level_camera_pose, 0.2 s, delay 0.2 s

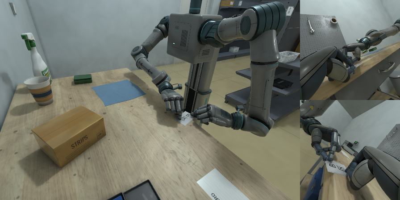R 129 374 475, 17 77 -62, 18 -64 -75, 0, tips 22 45 80, 19 41 115, 6 36 87, -9 31 78, -19 32 71. L 198 382 497, -71 61 36, 66 75 6, 0, tips 22 -48 118, 21 -59 122, 6 -36 86, -9 -31 78, -20 -32 71. Camera 383, 2 52 85, 100 -3 0
R532594369517577438518436425000t500500500i500500500m500500500r500500500l500500500 L549595374429561536566575506000t500500500i500500500m500500500r500500500l500500500

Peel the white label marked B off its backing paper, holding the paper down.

R532595369516577439518437425000i501496498m500500501 L549593374429560536566575506000t501495497i500506498l500500501
